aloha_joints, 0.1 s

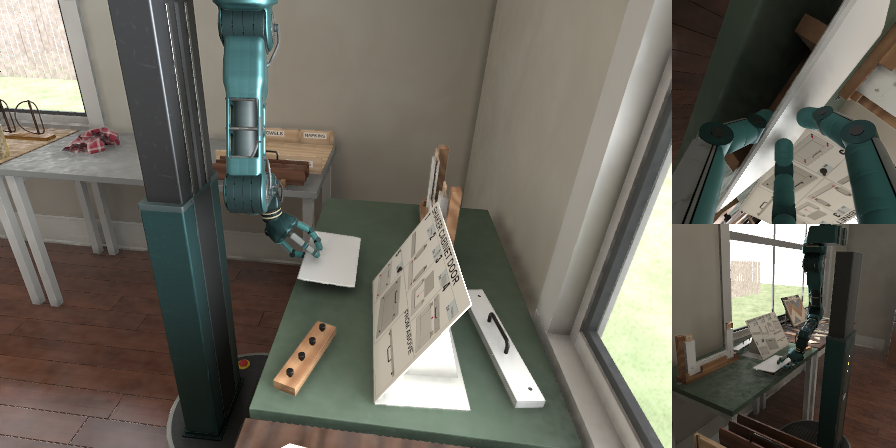R joints -97 -32 110 -11 -80 100, 203 96 48, 78 -1 -63, 63 -1 78, 24, tips 0 -18 156, 19 11 155, -18 10 154. Torso joints 791. Base. Camera 369 -972 712, -8 88 -47, 99 11 2
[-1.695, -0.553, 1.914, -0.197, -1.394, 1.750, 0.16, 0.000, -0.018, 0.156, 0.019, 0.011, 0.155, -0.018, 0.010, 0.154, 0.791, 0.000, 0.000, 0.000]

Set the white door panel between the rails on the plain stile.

[-1.667, -0.560, 1.957, -0.186, -1.423, 1.714, 0.04, 0.000, -0.010, 0.153, 0.017, 0.009, 0.154, -0.015, 0.008, 0.153, 0.791, 0.000, 0.000, 0.000]
